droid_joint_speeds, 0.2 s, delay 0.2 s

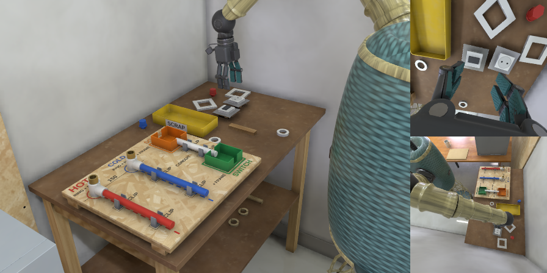R joints 139 26 -1 95 -27 -51 9, 734 -450 142, -12 0 -99, -12 -99 1, 68. Torso joints 616. Base. Camera 10 809 739, 48 -72 -50, -84 -54 -3

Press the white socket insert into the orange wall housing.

[-0.19, 0.15, -0.06, -0.11, -0.07, 0.30, -0.08, 0.39, 0.000, 0.000, 0.000, 0.00]
